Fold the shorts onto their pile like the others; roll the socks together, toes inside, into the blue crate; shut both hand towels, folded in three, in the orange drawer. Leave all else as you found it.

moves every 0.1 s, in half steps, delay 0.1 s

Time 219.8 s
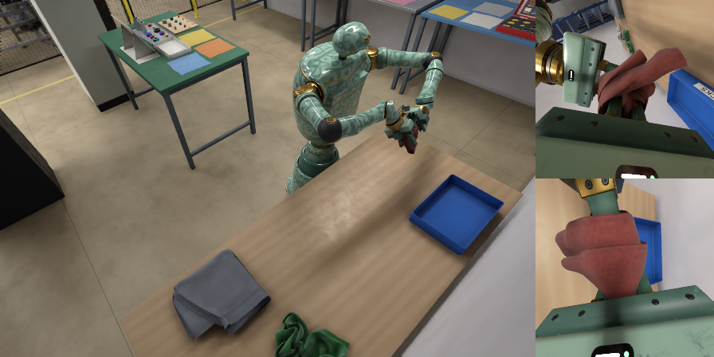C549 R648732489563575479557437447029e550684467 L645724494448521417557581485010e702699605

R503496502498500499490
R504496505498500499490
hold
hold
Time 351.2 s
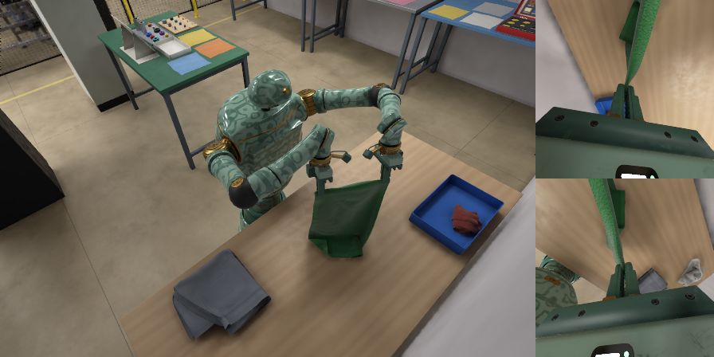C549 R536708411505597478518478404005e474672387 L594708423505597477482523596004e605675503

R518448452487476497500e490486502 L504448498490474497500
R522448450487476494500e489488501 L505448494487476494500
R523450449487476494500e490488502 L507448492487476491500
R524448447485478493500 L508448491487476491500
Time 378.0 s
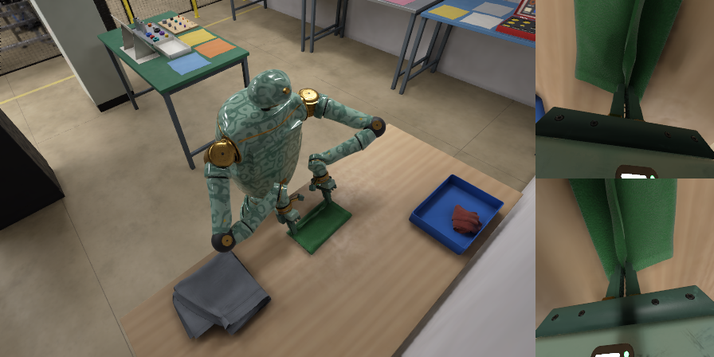C549 R514790422527591470560459431006e446742390 L558790462527591469439541568004e607714503

hold
R500498500503500503503 L502500501503500503510
R499498502506500505514 L502498501506500505515
R499498502511500509500 L499498502511500509500
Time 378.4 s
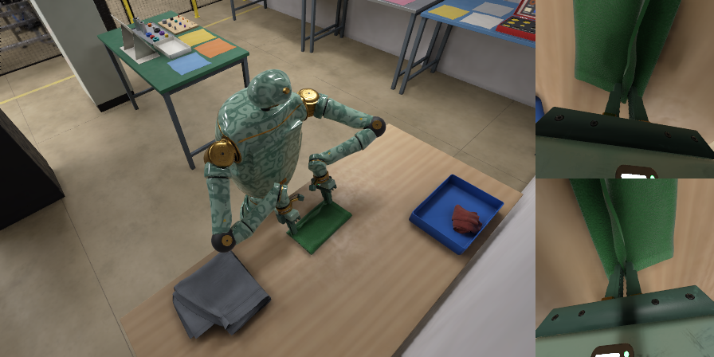C549 R514790422526592471561461431019e446742390 L558790462526592471439539569019e607714503

R497498503515500513500 L496498502514500512500
R492500509517500517500 L492500509517500514500
R486504517518500518500 L486502517520500517500
R478504526520500517500 L479504524521500518500
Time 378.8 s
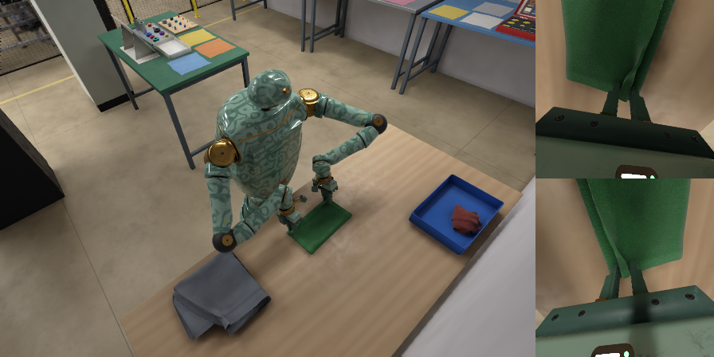C549 R512790424516597481564475427020e448740389 L557790463517597481436525572019e608711504

R472504529520500517500 L474504530521500518500
R471500531517500514500 L471502533517500514500
R471498531511500512500 L473498532511500512503
R474496528506500508500 L474496528508500507500
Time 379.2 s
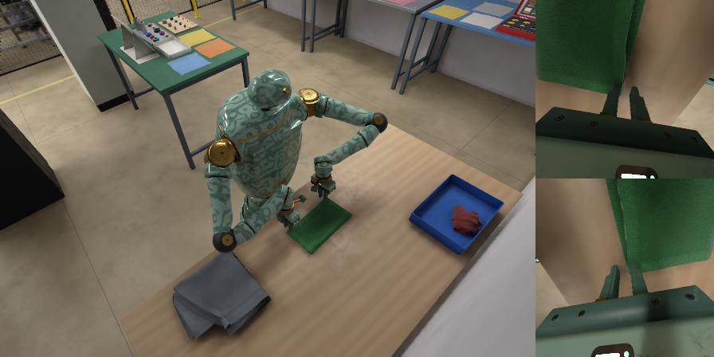C549 R507790430505600495566493425020e448739388 L552790469505600495434508575019e608710505

R479492521506500505504 L480492523506500505500
R484486515 L486486517
R489480509503500503503 L491478513503500503505
R489472507 L497472510
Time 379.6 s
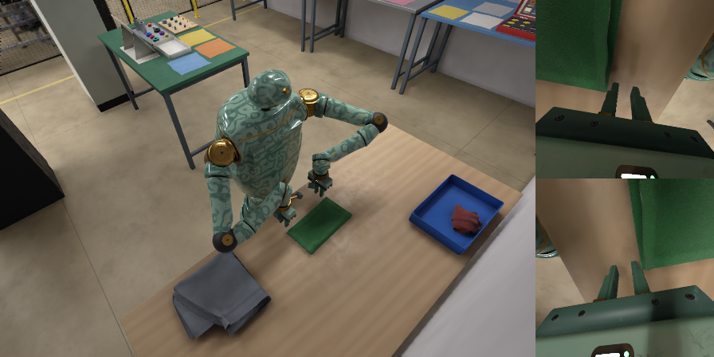C549 R503788434502600498566497425027e448738387 L548788474502600498434502575027e608710505

R490464502502500501500 L498466509502500501500
R492462501502500501500 L499462507502500501500
R494464500502500501504e506480490 L500464506502500501503
R496472499 L502472504
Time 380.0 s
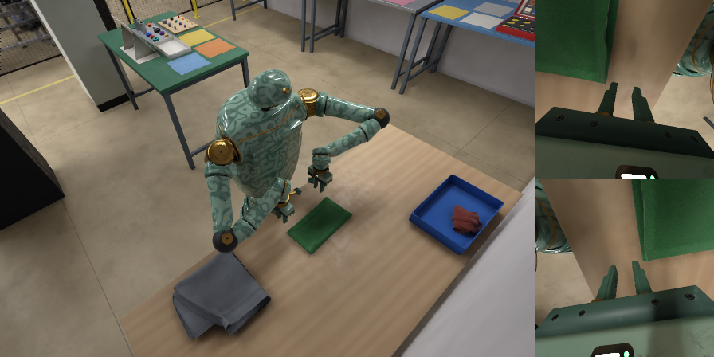C549 R501781435501600499566499425031e450732385 L547781475501600499434501575030e609704505

R496480499500500503500 L502478504
R497488500
hold
hold
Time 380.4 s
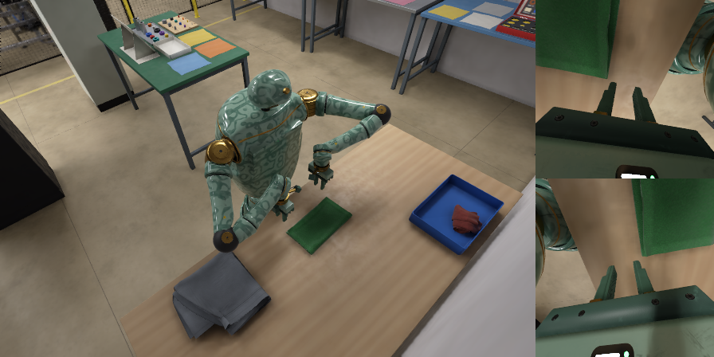C549 R500777435500600500566500425031e451729383 L548777476500600500434501575030e610700506

R500500500
hold
L503498497500506500500
L507498495500512500503
L511500491499518502500
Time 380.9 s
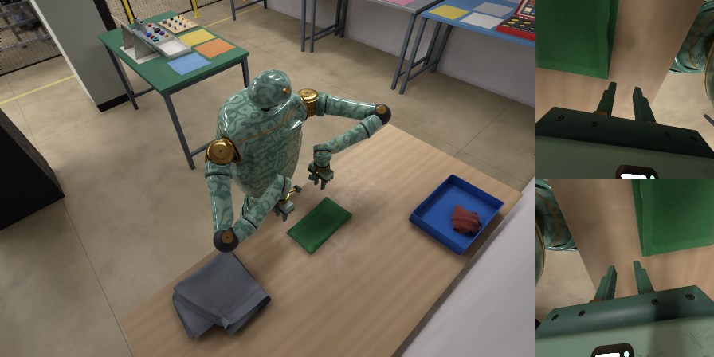C549 R501777435500600500566500425031e451729383 L548777475500600500436500577031e610700506

L515500489499526502500
L517500486497532500500
L519500484497536500504
L520500483497536500500
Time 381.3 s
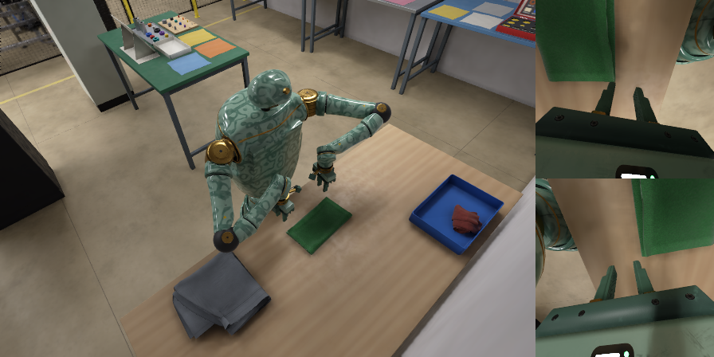C549 R501777435500600500566500425031e451729383 L551777473499600498453501588037e611701509

L520498483496536502503
L518498482496538502500
L517500483497538500500
L516500482497536500500
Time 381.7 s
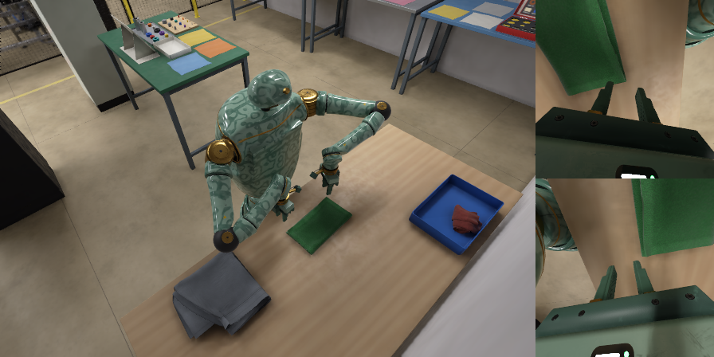C549 R501777435500600500566500425031e451729383 L556777469497600497479503598040e612701513

L516500482497536500505
L516500485497538500500
L516500485496538502500
L516500482496536502500
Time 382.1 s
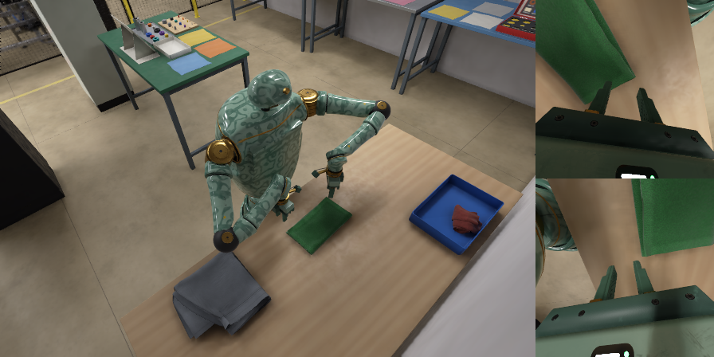C549 R501777435500600500566500425031e451729383 L559777465496600496507505600045e612702515

L514502480497536500500
L513506482496536499500
L513510482494538500504
L513514482494538500500
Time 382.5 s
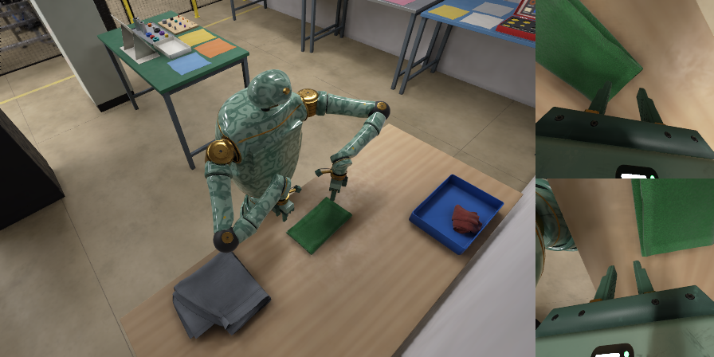C549 R501777435500600500566500425031e451729383 L562778461494600494534508594045e612704516

L511518481494536500504
L508522481496536499500
L510522482494536498500
L509520484494534500500
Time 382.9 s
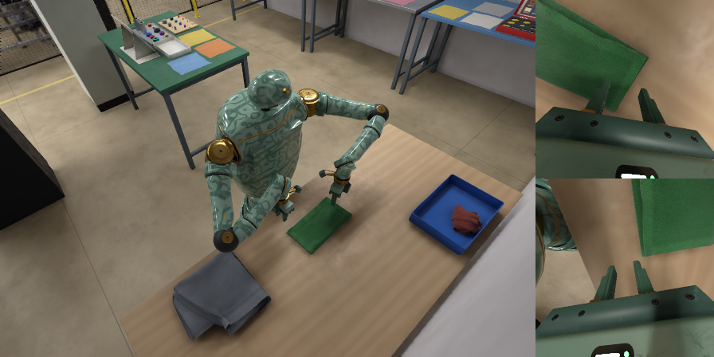C549 R501777435500600500566500425031e451729383 L565783457492599493558511580051e612707516

L507518485494528500500
L503514490497522500500
L504508493498514499500
L501504496498508499500
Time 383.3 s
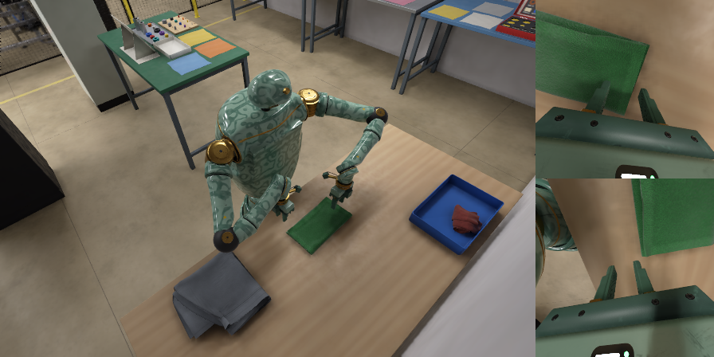C549 R501777435500600500566500425031e451729383 L566786454490599492573513567051e611711515

hold
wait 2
L499502502
L499506502
L499510502
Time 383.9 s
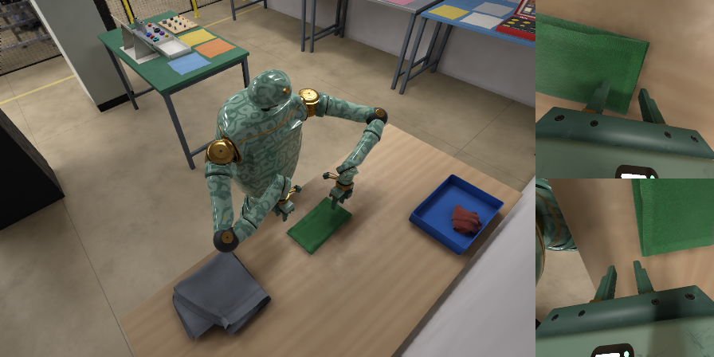C549 R501777435500600500566500425031e451729383 L566787453490599491574513565051e611711515

L500512500
L500516500
L499518502
L497518500
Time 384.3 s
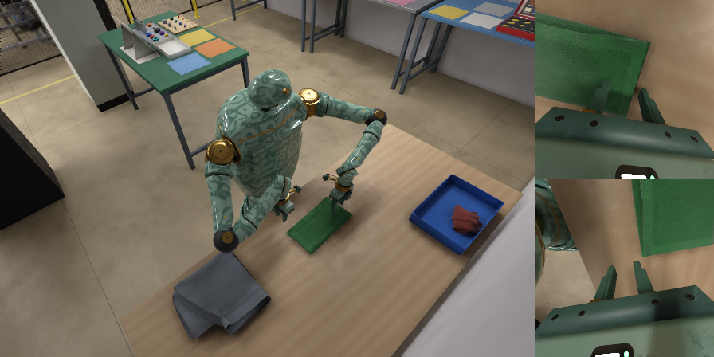C549 R501777435500600500566500425031e451729383 L566790453491599491574513566051e611713515

L497516500
L499512502
L499508502
hold
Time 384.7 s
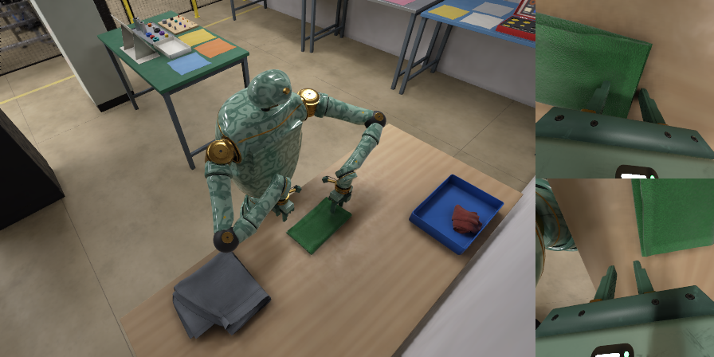C549 R501777435500600500566500425031e451729383 L566793453490599491574513566051e610715514

hold
L498502499500500500496
L498504499500500500491
L496504499
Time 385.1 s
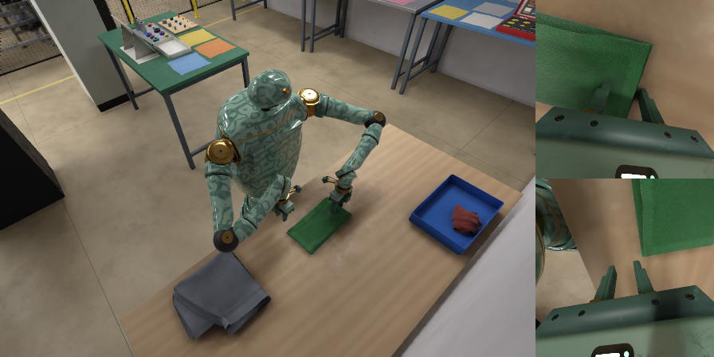C549 R501777435500600500566500425031e451729383 L566793453490599491574514566042e610715515

L496504499501500498493
hold
L498504499503500500496
L497506497
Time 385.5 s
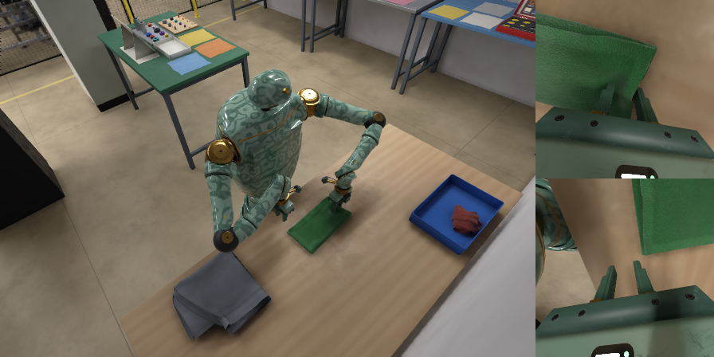C549 R501777435500600500566500425031e451729383 L565793453490599491574514566031e610716514

L497506497500500500494
L496506499
L496506499501500498494
hold
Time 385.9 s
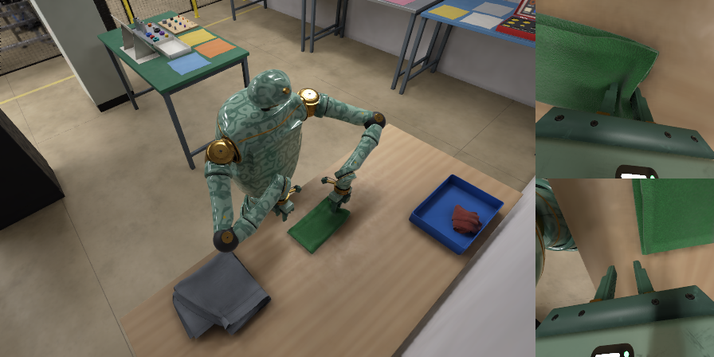C549 R501777435500600500566500425031e451729383 L564793452490599491574514566020e610716513

L497508497501500498495
hold
L496508499500500500493
L494510498
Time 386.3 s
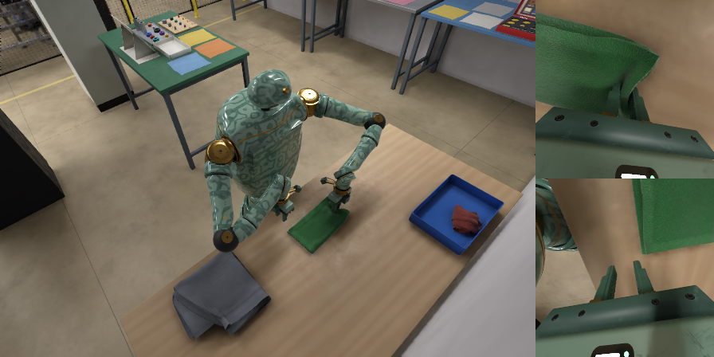C549 R500777435500600500566500425031e451729383 L564793451490599491574513565014e610716512

L496510499502500501493
L496510499
L496512499501500498494
L494512498501500498494
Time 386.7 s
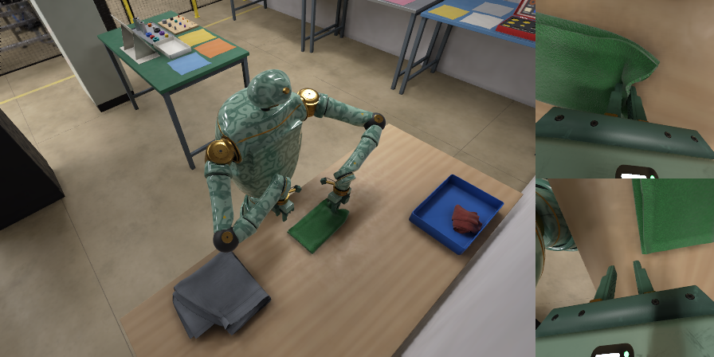C549 R500777435500600500566500425031e451729383 L563793451490599491574514565010e609716512

L494512498502500501495
hold
hold
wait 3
L497506500499500502500
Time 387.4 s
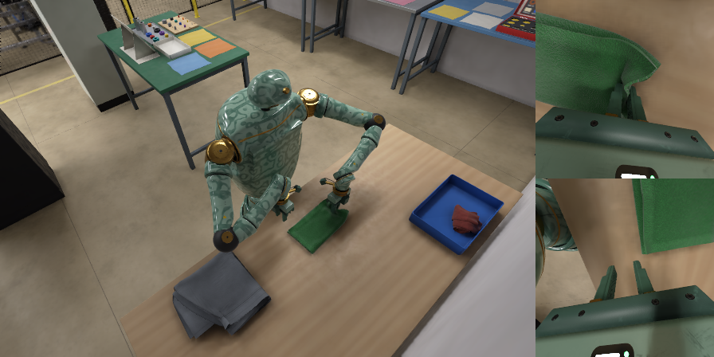C549 R500777435500600500566500425031e451729383 L563793450490599491574513565010e609716511

L499496502497500503500
L499484502495500506500
L499470502492500509500
L497460500491498511500
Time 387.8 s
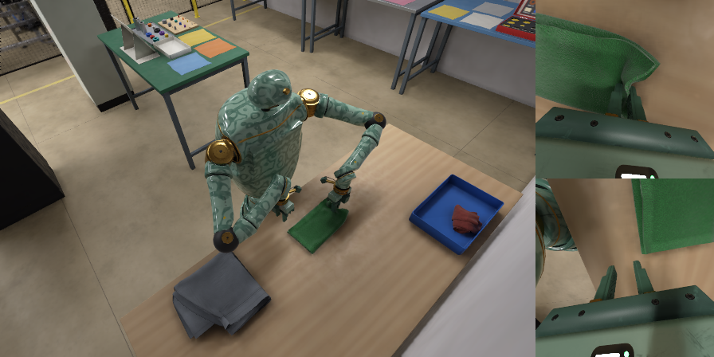C549 R501777435500600500566500425031e451729383 L563790450487598488574518565010e610715513

L498454499490500512500
L497450497488500514500
L497450497488500514500
L495450496488500514500
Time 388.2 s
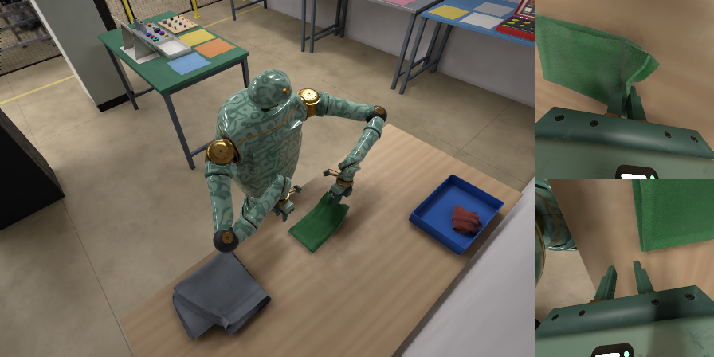C549 R501777435500600500566500425031e451729383 L562780450479596480572529564010e612712519

L495452496490500512500
L493456496491500511500
L493462496491500511500
L495472496492500509500
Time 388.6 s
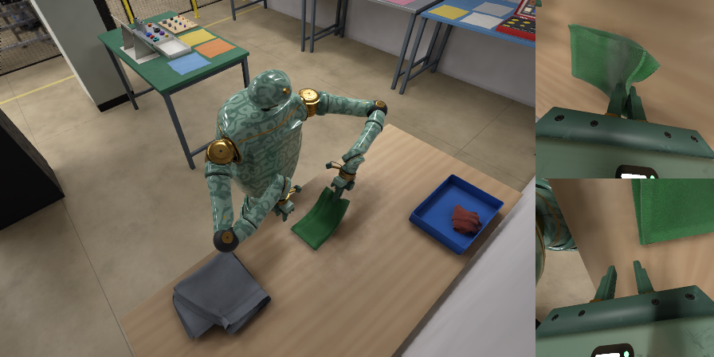C549 R501777435500600500566500425031e451729383 L561771449471592474569539561010e613709525

L497480497
L498490499497500503500
hold
hold
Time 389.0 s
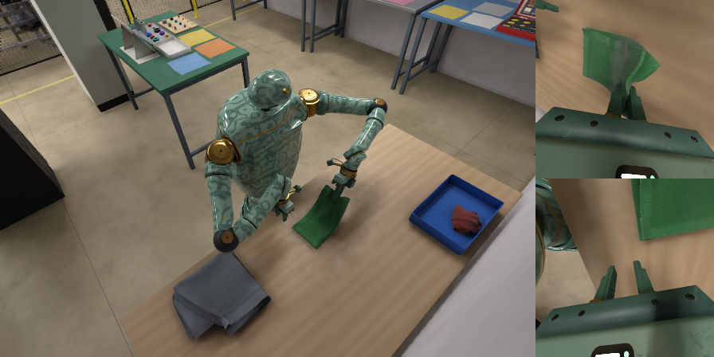C549 R501777435500600500566500425031e451729383 L561767449468590471567543560010e614708527

hold
hold
L497490500
L494480498499500502500
L494468495497502503500
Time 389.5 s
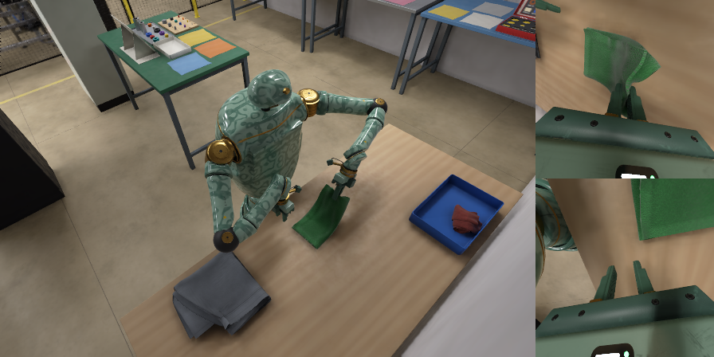C549 R501777435500600500566500425031e451729383 L561766449468590471567544560010e614708527

L492458493
L492450493497500503500e501466493
L491444492e502464494
L491440495498500506500
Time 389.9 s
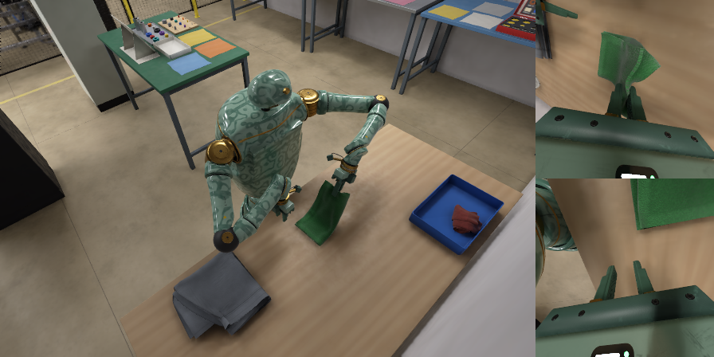C549 R501777435500600500566500425031e451729383 L559757447466589469567546559010e614703526

L493440496
L497440497497500503500
L498440499
L500440500
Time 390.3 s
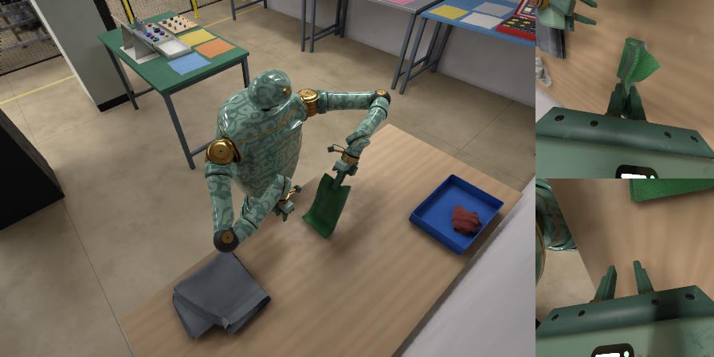C549 R501777435500600500566500425031e451729383 L558744446464588468566548558010e614697526

L500440500
L498440499
L498442499
L500446500
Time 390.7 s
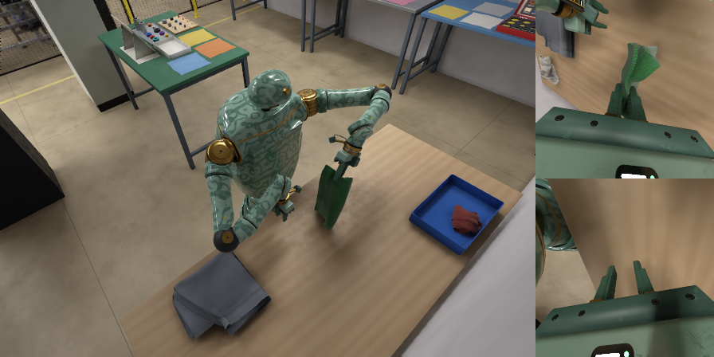C549 R501777435500600500566500425031e451729383 L558731446464588468566548558010e614690526

L500454500
L499466502
L499476502
L500486500
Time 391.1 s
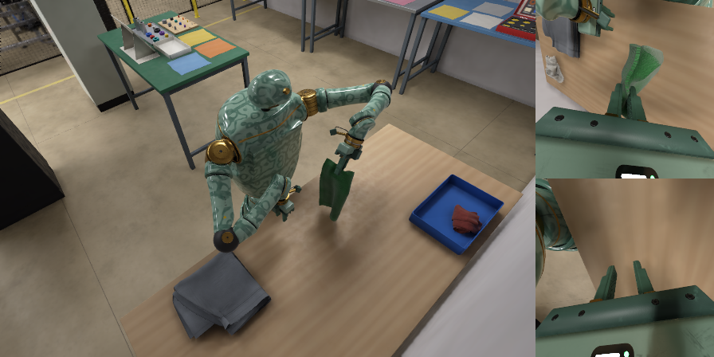C549 R501777435500600500566500425031e451729383 L558722446464588468566548558010e613685526

hold
hold
hold
hold
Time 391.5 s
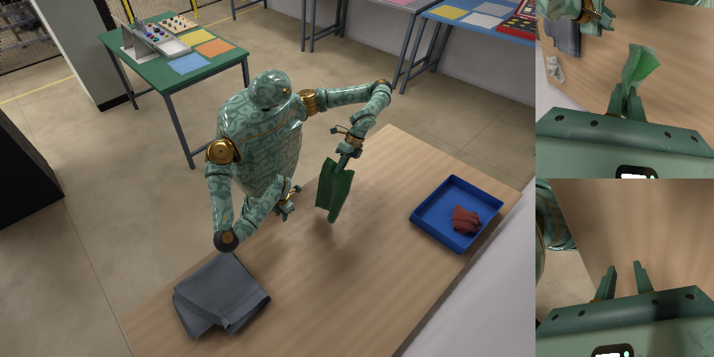C549 R501777435500600500566500425031e451729383 L558721446464588468566548558010e613684526

hold
L497498500
hold
hold
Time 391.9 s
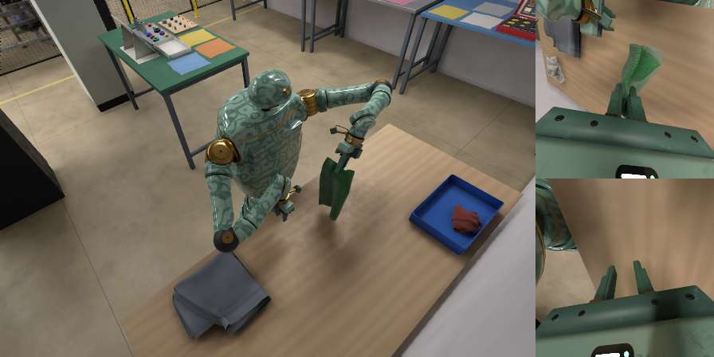C549 R501777435500600500566500425031e451729383 L558721446464588468566548558010e613684526

L499500502
hold
hold
hold
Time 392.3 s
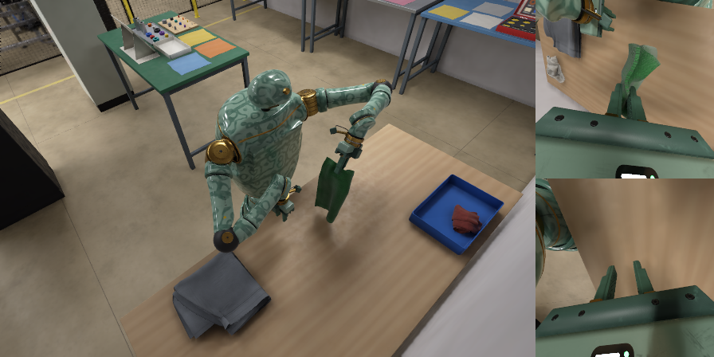C549 R501777435500600500566500425031e451729383 L558721446464588468566548558010e613684526

hold
hold
hold
hold
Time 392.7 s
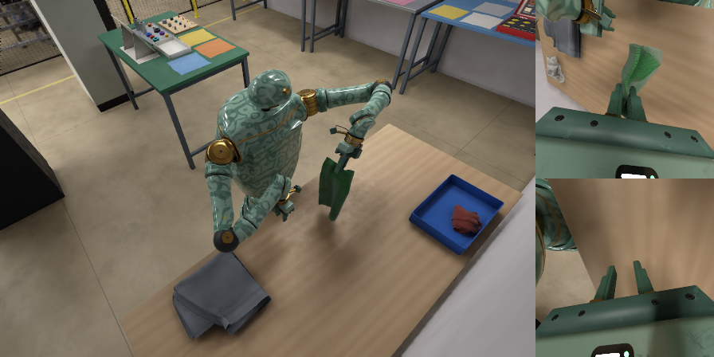C549 R501777435500600500566500425031e451729383 L558721446464588468566548558010e613684526

hold
hold
hold
B500499499
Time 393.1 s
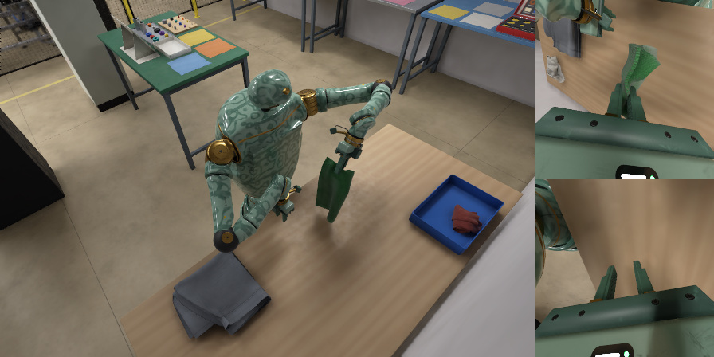C549 R501777435500600500566500425031e451729383 L558721446464588468566548558010e613684526

B498496494
B495491485
B491485475
B488479465
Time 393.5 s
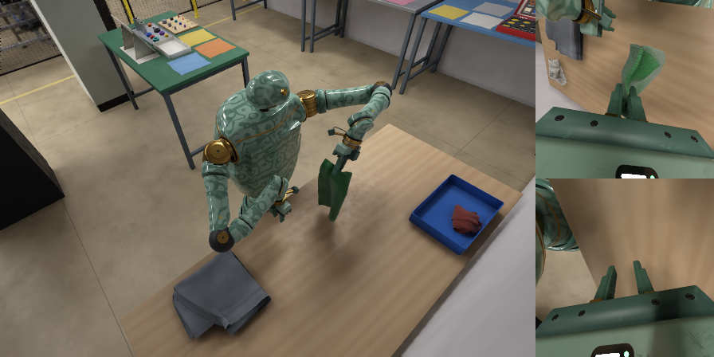C549 R496777433499600500564500423031e447729383 L554721443463588469567548556010e611684523

B485473456
B482469449
B479465443
B476462436
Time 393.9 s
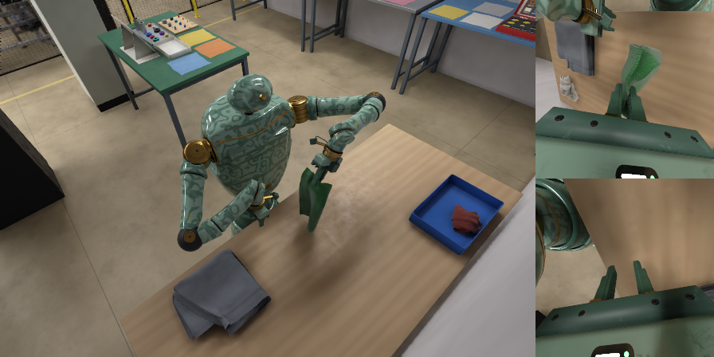C549 R472777429500600500553500415031e419729386 L530721431459588475574548547010e600684504

B474459431
B473457428
B472455425
B472454423
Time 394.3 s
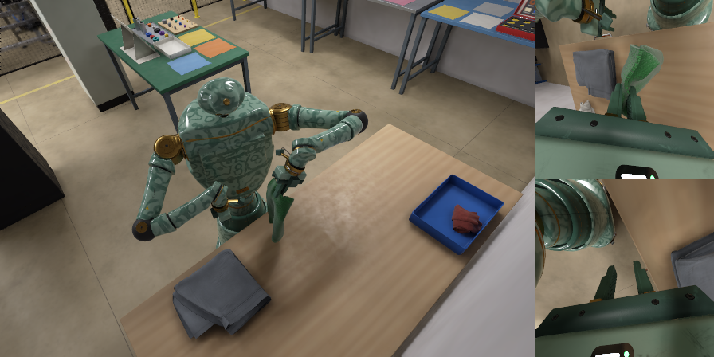C549 R434777431500600500534500406031e375729399 L492721420455588484582548530010e576684477

B472455424
B472456426
B473458429
B475460432
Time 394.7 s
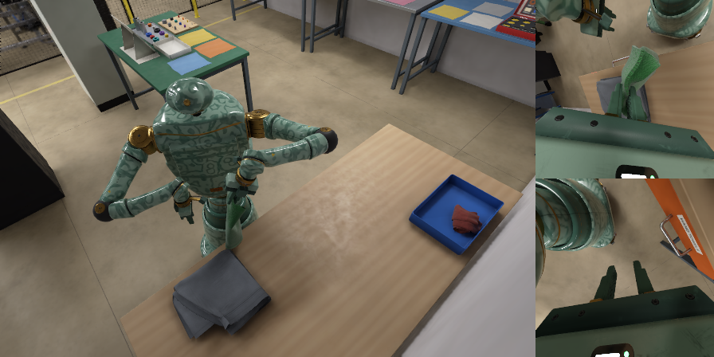C549 R395777440500600500512500401031e330729423 L449721417452588495587548511010e544684454

B477462437
B480466444
B483471451
R504498500500500500500 B486475459
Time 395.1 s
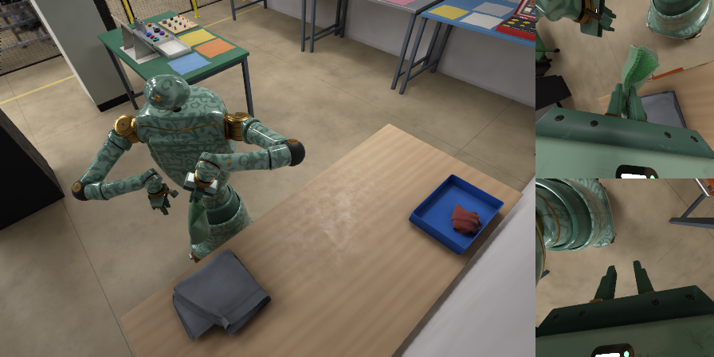C549 R366777454500600500494500400031e298729450 L414721422452588503588548495010e513684440

B489480468
R500500500 B492486477
B495492487
hold
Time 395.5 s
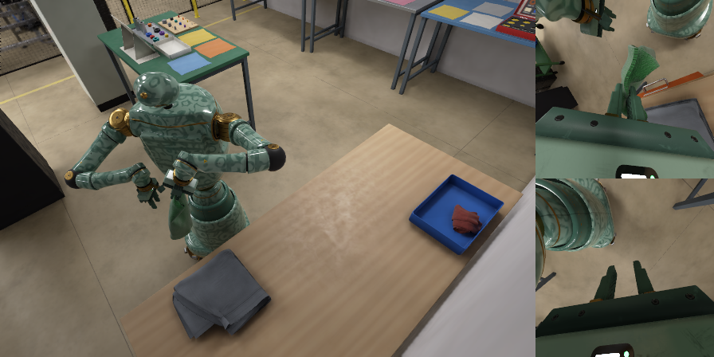C549 R353777463500600500485500401031e283729468 L398721426453588507587548487010e496684435

hold
hold
hold
hold
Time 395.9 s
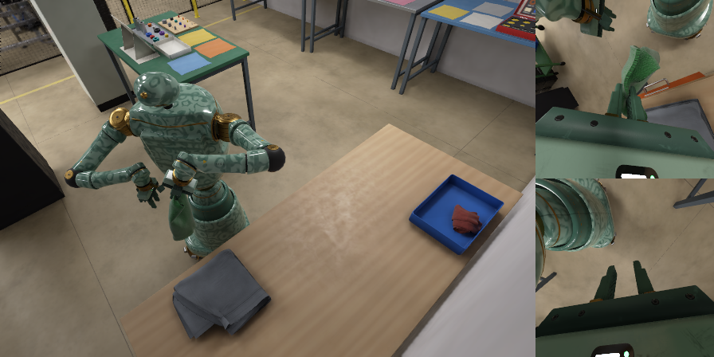C549 R353777463500600500485500401031e282730469 L398721426452588508587548487010e495684435

hold
hold
hold
hold
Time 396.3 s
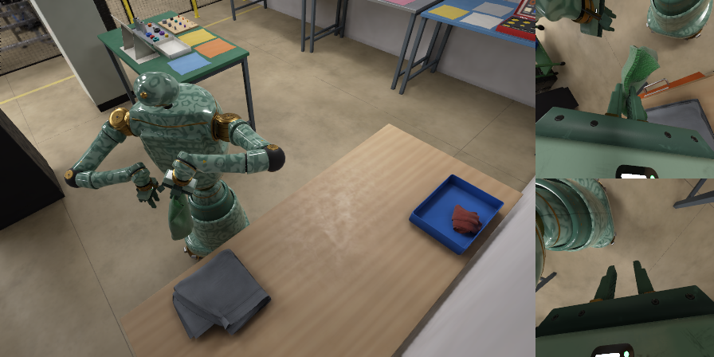C549 R353777463500600500485500401031e282729469 L398721426452588508587548487010e495684435

hold
hold
hold
hold
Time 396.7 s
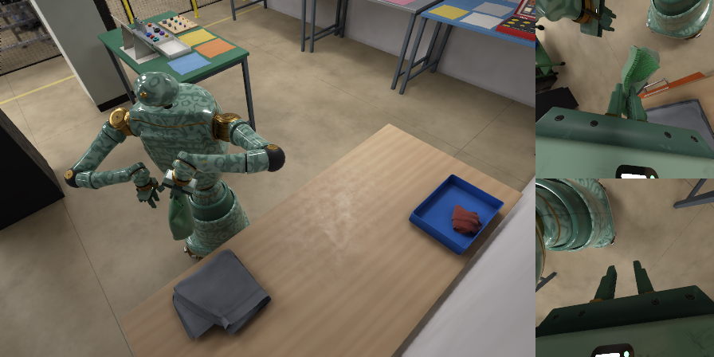C549 R353777463500600500485500401031e282729469 L398721427452588508587548487010e495684435

hold
hold
hold
hold
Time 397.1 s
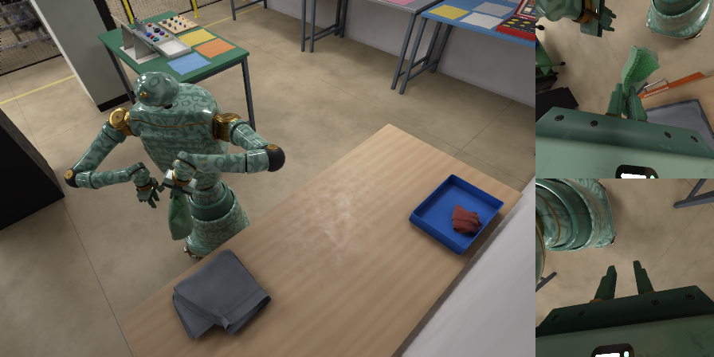C549 R353777463500600500485500401031e282729469 L398721427452588508587548487010e495684435

hold
hold
hold
hold
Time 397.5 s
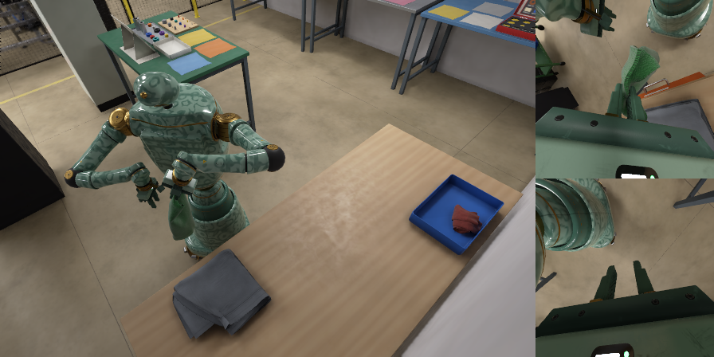C549 R353777463500600500485500401031e282729469 L398721427452588508587548487010e495684435

hold
hold
hold
hold
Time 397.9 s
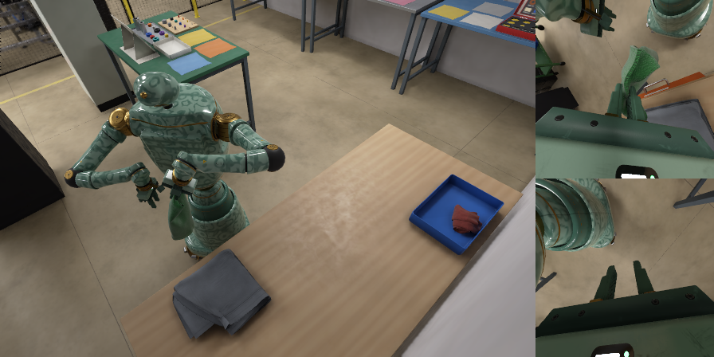C549 R353777463500600500485500401031e282729469 L398721427452588508587548487010e495684435

hold
hold
hold
hold
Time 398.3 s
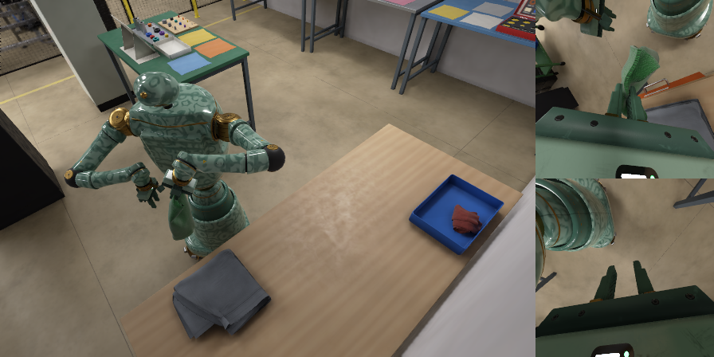C549 R353777463500600500485500401031e282729469 L398721427452588508587548487010e495684435

hold
hold
hold
hold
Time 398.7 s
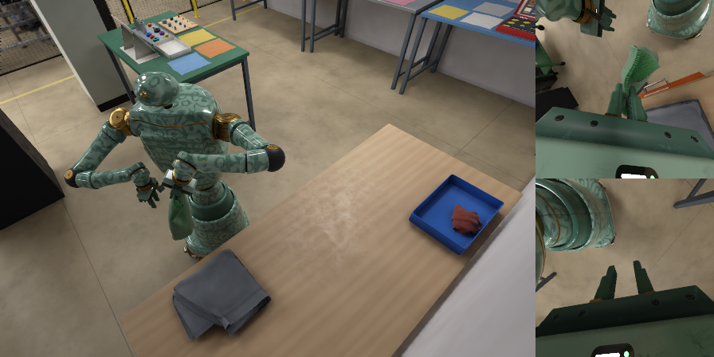C549 R353777463500600500485500401031e282729469 L398721427452588508587548487010e495684435

hold
R501500494498496498500 L502498502500498500500
R502502486493492497500 L507498503500494498500
R502506475491490495500 L511496506502492498500
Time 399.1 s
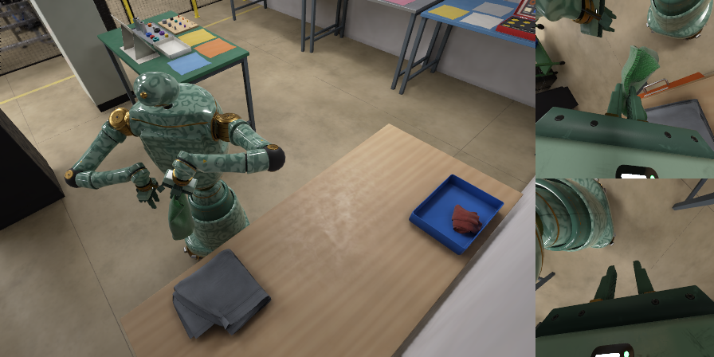C549 R353777462501600499487499401031e281730469 L399721427453588507587548488010e495684435

R506508466487486494500 L515496507502488498500
R511512458485482493500 L517496507501484496500
R512516451482480491503 L519496507501482494500
R514518449482478489500 L520496509503482493500
